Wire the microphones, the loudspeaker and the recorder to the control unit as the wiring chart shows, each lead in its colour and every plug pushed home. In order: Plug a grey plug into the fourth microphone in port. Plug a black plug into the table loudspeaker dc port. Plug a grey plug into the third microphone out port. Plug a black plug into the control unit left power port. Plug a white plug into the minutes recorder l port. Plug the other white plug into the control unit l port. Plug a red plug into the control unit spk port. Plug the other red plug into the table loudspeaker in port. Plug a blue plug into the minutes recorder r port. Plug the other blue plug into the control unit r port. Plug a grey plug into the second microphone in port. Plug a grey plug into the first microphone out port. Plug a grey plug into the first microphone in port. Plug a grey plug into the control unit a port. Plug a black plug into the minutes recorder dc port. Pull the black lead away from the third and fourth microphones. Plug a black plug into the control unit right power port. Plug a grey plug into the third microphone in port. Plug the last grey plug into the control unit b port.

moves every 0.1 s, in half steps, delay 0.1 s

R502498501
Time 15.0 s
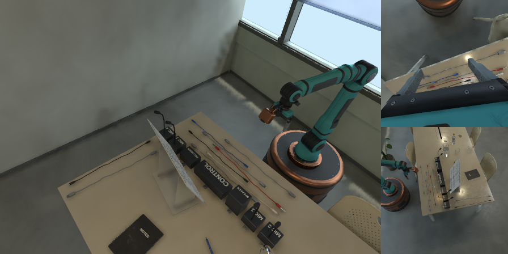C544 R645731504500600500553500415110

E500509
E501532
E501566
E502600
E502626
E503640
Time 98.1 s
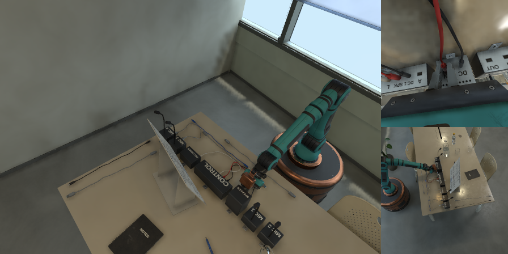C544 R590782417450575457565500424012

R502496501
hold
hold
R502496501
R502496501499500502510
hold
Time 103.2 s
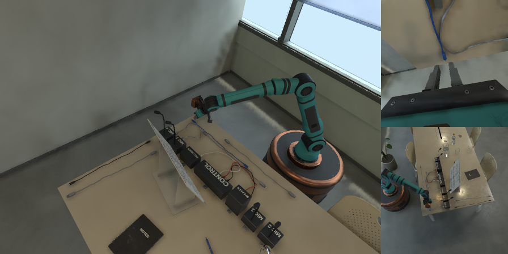C544 R529778562468587538424500435022

R485554521
R495544509
R502526501
R503510497
R506498492
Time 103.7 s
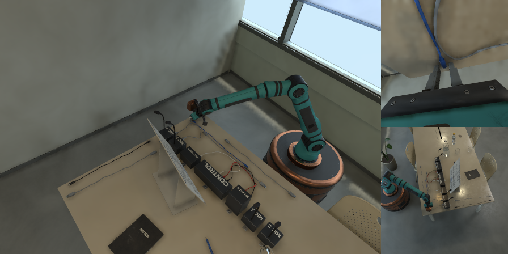C544 R525788566468587538423500436022

R512496486
R516496484
R516496484
R511496491
R507496495
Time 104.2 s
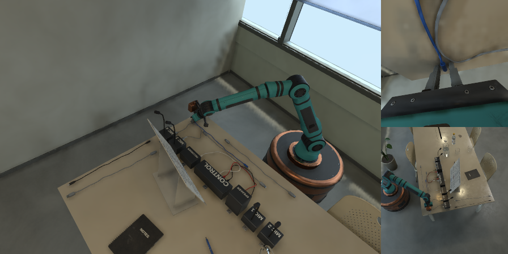C544 R528788563468587538424500436022

hold
hold
R503496500500502500478
hold
hold
hold
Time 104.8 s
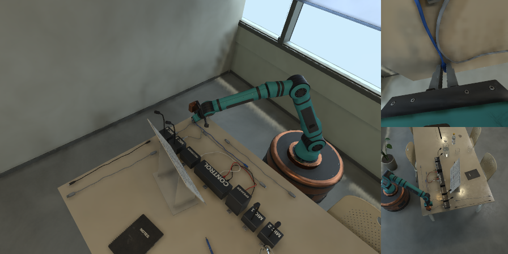C544 R528788562469587538423500436010

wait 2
R503460497502498501500
R509424492502494501500
R533398470500478500500
R560404446500462500500
R575420425500446500500
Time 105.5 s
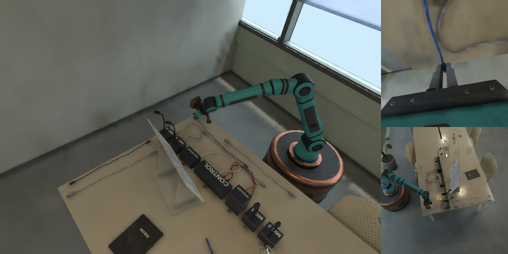C544 R533774558464587535431500427010

R576438414499440501500
R567462414498436501500
R556480417498434501500
R545494417499434498500
R538500419499434498500
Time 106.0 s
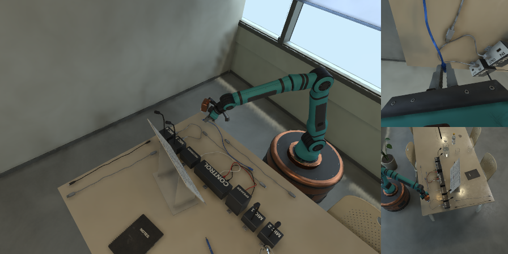C544 R547765539451586513475501403010

R535502421498434499500
R537502422498434500500
R537504420498434500500
R533506418498434500500
R517512410498434500500
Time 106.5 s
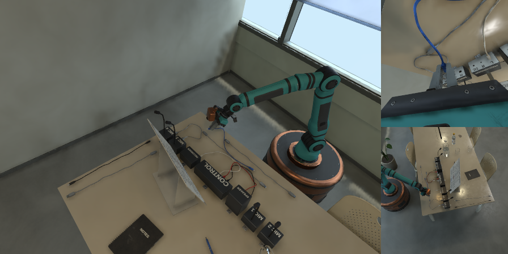C544 R555767518452587485532501405010

R496520401498436499500
R461532397498446499500
R433542400498458499500
R422550413498472499500
R428552429499482502500
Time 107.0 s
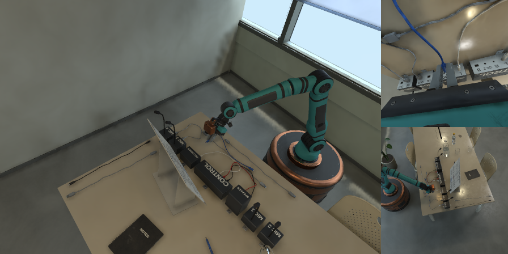C544 R546774498461587470562500421010

R446546450499490502500
R461540463
R478524479
hold
hold
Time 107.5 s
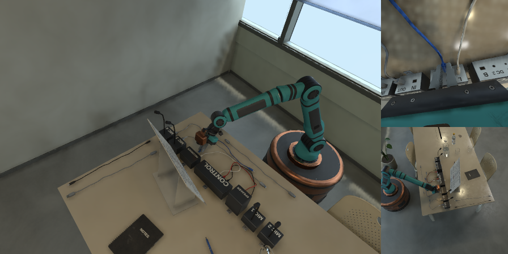C544 R537782490462587467565500424010

hold
hold
R495498493
R488498487
R485498484
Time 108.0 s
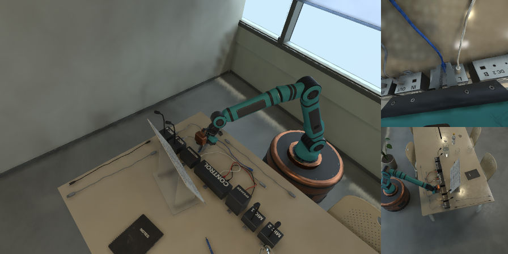C544 R536782489462587467565500424010

R485498487
R488496490
R489496488
R489496488
R488496487
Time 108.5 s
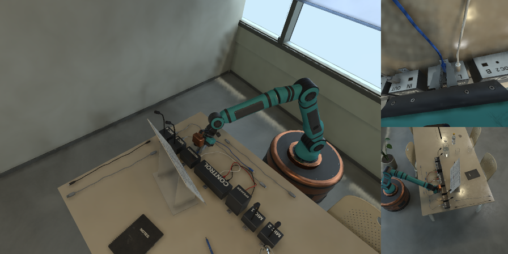C544 R533782487463587467565500424010

R486496488
R485498487
R486498488
hold
R498498496
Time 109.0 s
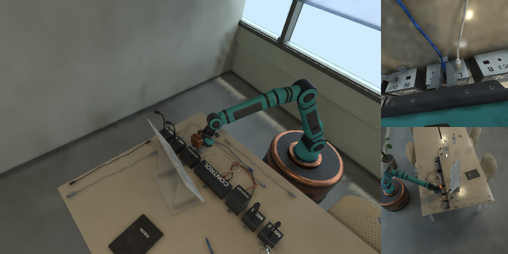C544 R531782486463587468565500424010

R503498500
hold
hold
hold
R503498500500500500512
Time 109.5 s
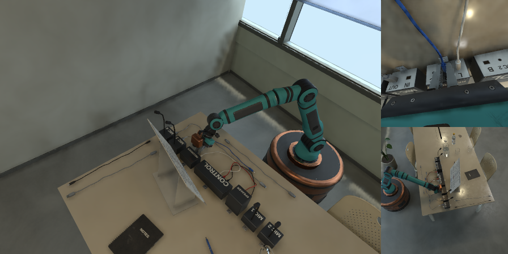C544 R531782486462587468565500424014

hold
hold
R503496500
R507478498500498500500
R517444496500492500500
R542424488499478502500
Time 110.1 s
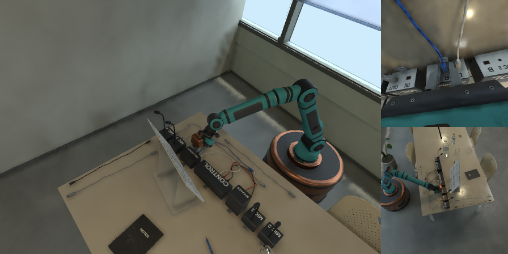C544 R532781486463587467566500425022

R575430481499458501500
R601452475500444500500
R615468472500436500500
R617478470500434500500
R618486472500432500500
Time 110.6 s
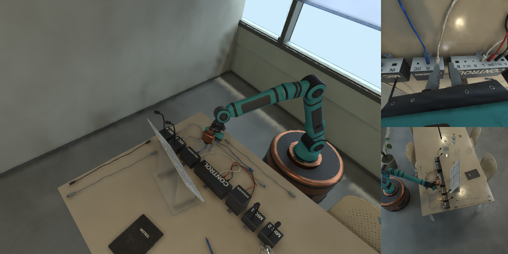C544 R554768480478586455591501458022

R617494473501432497500
R618498473501432497500
R617498473500434498500
R618500475500434498500
R618506476500434498500
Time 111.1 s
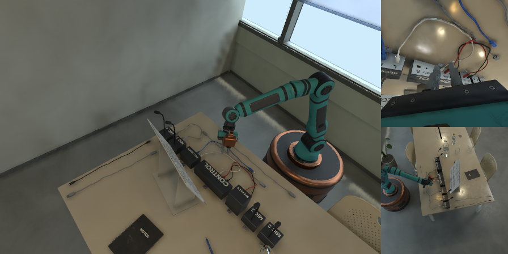C544 R580768474504587450600501510022

R619512476500432498500
R611518476500436498500
R601520480501442498500
R583520484501452498500
R566518488501462498500
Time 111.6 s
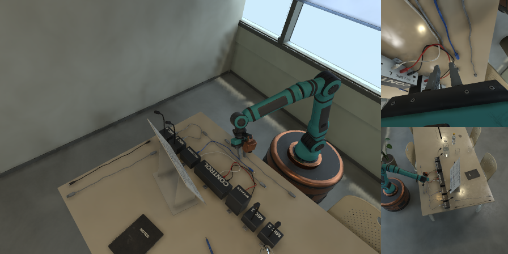C544 R602771470525587457586501552022

R546514492501474498500
hold
hold
hold
hold
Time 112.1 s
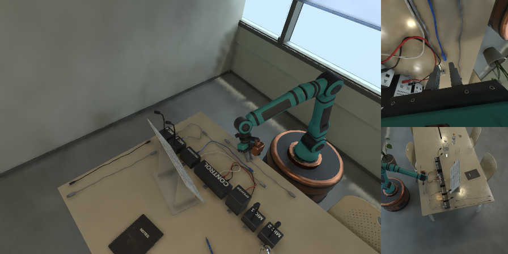C544 R609774468532587462577500564022

hold
R528510476500498500496
R551526451500496500500
R564546439500494500500
R554556449500494500500
R533558471
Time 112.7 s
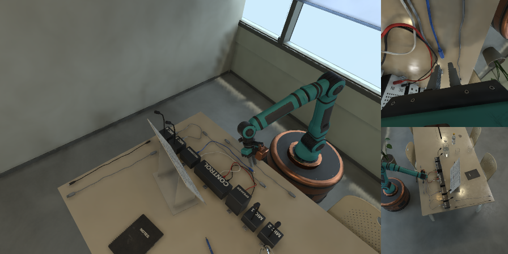C544 R618780460533587463575500566018

R515550486
R500530497
R491512498
hold
R494496500
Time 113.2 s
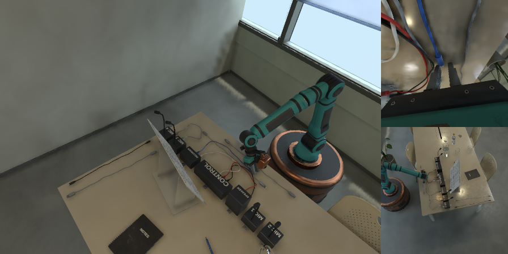C544 R619788457533587463575500567018

R491496510
R483496522
R476498530
R476498530
R484498521
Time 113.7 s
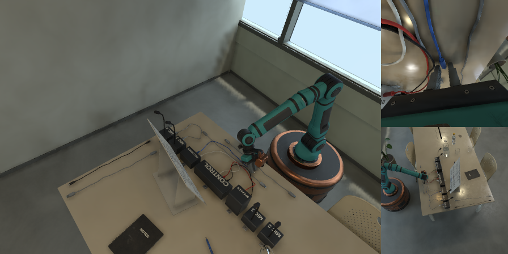C544 R616788461533587463575500567018

R493498510
hold
hold
R501498499500500500482
hold
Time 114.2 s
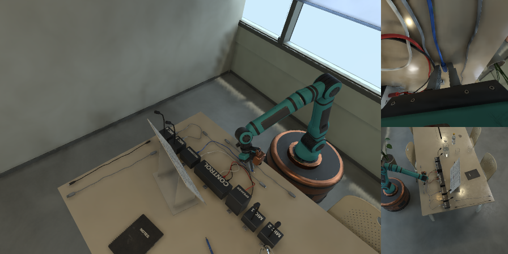C544 R614788463533587463575500567014

hold
hold
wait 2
R501464501
R499430501500506500500
R489414506500524500500
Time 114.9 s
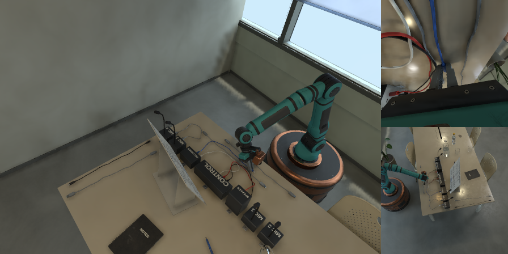C544 R614783463533587462575500566010

R481428510500544500500
R472450513500556500500
R469464513499562502500
R469472515499562502500
R470474515499564502500
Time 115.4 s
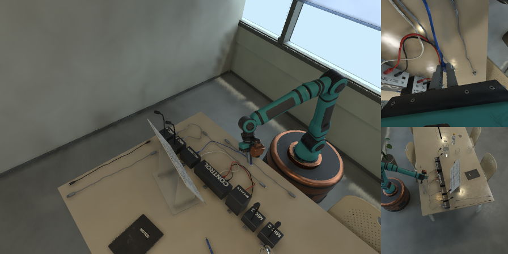C544 R607772465515587452596499530010

R464476514499562502500
R460482514500564502500
R452488515500564502500
R446494514500564502500
R437498515500562502500
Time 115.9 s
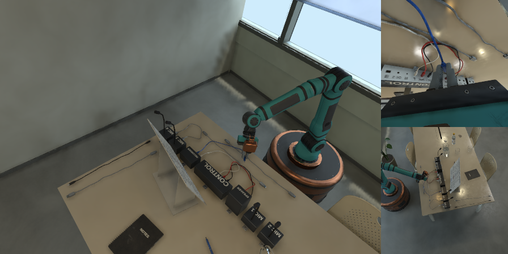C544 R597768469490586451598499479010

R433502512500562502500
R430504512501564502500
R427510507501562502500
R419520490501558502500
R412532469501548502500
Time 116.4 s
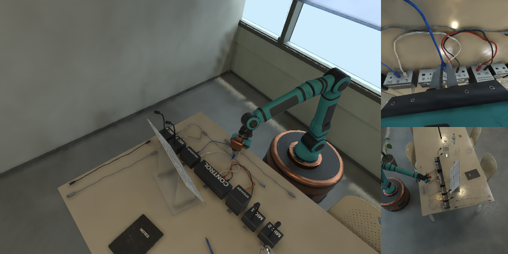C544 R578771470467587463574499432010

R416544450501534502500
R430550448501518501500
R447548457500508503500
R464538468
R480522483
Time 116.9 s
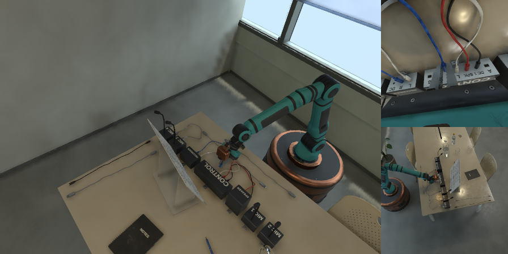C544 R565781460462587468565500424010

R494506492500500500500
hold
hold
hold
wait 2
R491498492
